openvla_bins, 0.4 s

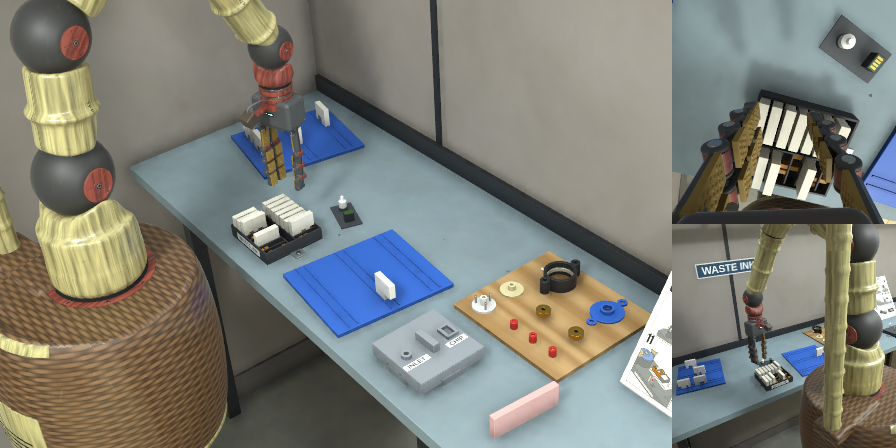R -95 -94 2027, 8 82 57, 79 29 -53, 44. Base. Camera 1171, -9 -82 -57

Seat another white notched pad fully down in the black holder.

104 85 192 121 65 82 85 128 128 128
